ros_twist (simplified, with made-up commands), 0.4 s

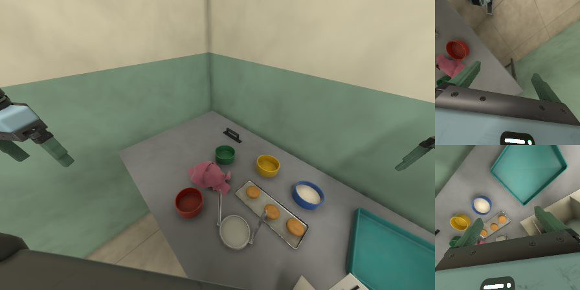R 391 -424 317, -1 0 -100, -91 -42 1, 110. L 333 437 344, 0 0 -100, 0 100 0, 110. Base. Head 8 42. Camera 163 12 586, 74 10 -67, 14 -99 0

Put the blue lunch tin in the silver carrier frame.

right_twist: {linear: {x: 0.000, y: 0.000, z: 0.000}, angular: {x: 0.00, y: 0.00, z: 0.00}}
right_gripper: {position: 0.110}
left_twist: {linear: {x: 0.000, y: 0.000, z: 0.000}, angular: {x: 0.00, y: 0.00, z: 0.00}}
left_gripper: {position: 0.110}
cmd_vel: {linear: {x: 0.126, y: 0.075}, angular: {z: 0.174}}
head: {pan: 0.00, tilt: 0.00}
